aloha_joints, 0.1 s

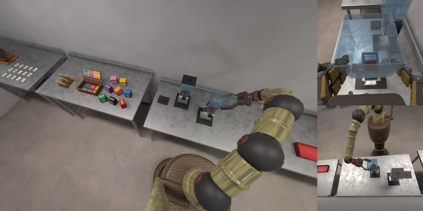R joints 28 51 30 51 -140 -78 42, 685 -153 1077, -1 71 -70, 100 1 0, 103. Torso joints 452. Base. Camera 47 205 1926, 46 15 -87, 29 -96 0
[0.493, 0.882, 0.520, 0.899, -2.446, -1.355, 0.726, 0.78, 0.452, 0.000, 0.000, 0.000]

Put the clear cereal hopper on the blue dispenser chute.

[0.493, 0.889, 0.521, 0.894, -2.443, -1.348, 0.722, 0.74, 0.452, 0.000, 0.000, 0.000]
